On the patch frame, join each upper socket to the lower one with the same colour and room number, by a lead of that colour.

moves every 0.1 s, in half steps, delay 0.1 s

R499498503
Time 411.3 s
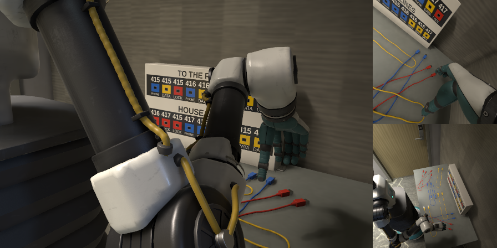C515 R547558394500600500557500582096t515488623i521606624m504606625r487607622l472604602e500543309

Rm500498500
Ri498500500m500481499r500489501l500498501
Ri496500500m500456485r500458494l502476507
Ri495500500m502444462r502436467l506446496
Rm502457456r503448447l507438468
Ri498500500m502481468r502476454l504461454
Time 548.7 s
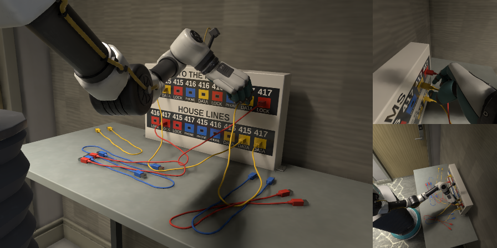C515 R542538468536581547579500439007t515531625i515563626m506543573r490541566l479539559e471521391

Rt500506500i501493500
Rt500506500i501494500
Rt500505500i501495500
Rt501504498i501495498
Rt502511496i502488495m500500498r500500498l500500498
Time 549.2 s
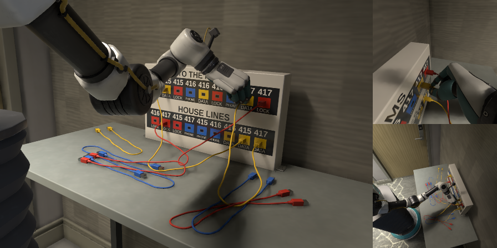C515 R542538468536581547579500439000t515537625i516556626m506544574r490541566l479539560e471521391

Rt502518493i503481492m500500497r500500497
Rt502521492i504479491m500500497l501500497
R499496502m500500497r500500497
R499496507m500500497r500500497l501501497
R501496511m500500497
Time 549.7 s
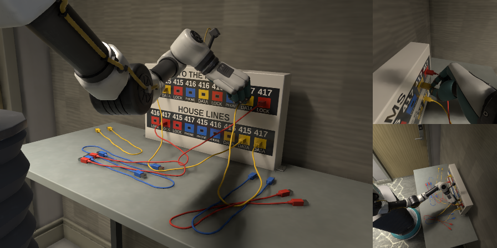C515 R542538468536581546579500439000t514538624i516554625m506544570r490541563l479539557e471521391

R500496516m500500497r500500497l500500498
R502496520m500500497r500500497l500500498
R503498522
R504498524m500500497r500501497l500501498
R503498528
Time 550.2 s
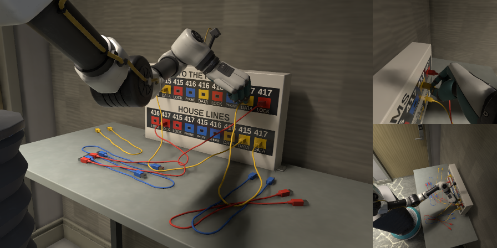C515 R543538470536581545579499438000t513539624i516555626m506544566r491541559l479540553e471518394

R503500528503498500500
R503500528m500501498r499501499l500501499
hold
hold
R504500518
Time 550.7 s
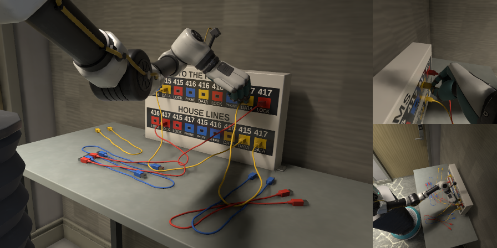C515 R543538470537582545578499438000t512541623i516557626m506545563r490542557l478541551e471515395

R505500509
R503500502
R501500498
R498500496
R498498496
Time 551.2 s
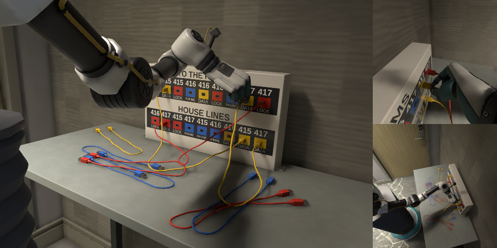C515 R543538470536581546579500439000t513540624i516556626m506545563r490542557l478541551e472518393

R497498498
hold
Rt503517494i504481492r500501499
Rt502511496i502486495m500500501r500501500
Rt502506498i502491497m500499502r500500501l500500501
R497496498t501505499i501493498m500500502
R497492498t501498499i500501499m500499505r500499504l501498503
R497486498t501491500i499510500r500497505l501498505
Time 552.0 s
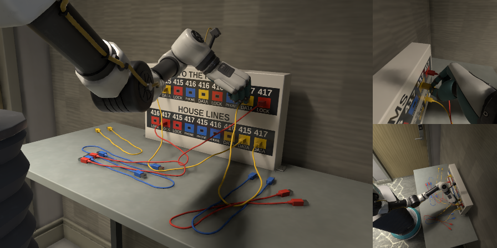C515 R543538469536581547579500439000t514537624i516555626m506544565r490542557l478541552e471520392

R494476495t501489500i499513500m500499508r500498507l501498506
R492474494t501490501i499512500l500499505
R494478495t500495500m500500505r500501503l500500503
R495488496i500502500r500500502
R497492498r500500501
